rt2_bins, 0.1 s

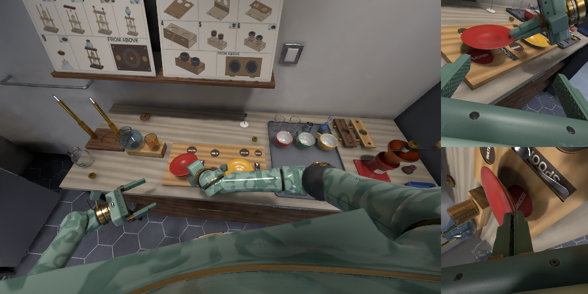R 419 51 93, 61 39 -69, -58 -36 -73, 2. L 344 216 119, 41 -89 -19, -89 -43 12, 110. Base. Camera 89 -12 724, 56 -10 -82, -17 -98 0

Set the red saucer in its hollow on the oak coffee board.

0 128 132 123 128 128 128 255 128 128 128 128 128 128 0 128 128 128
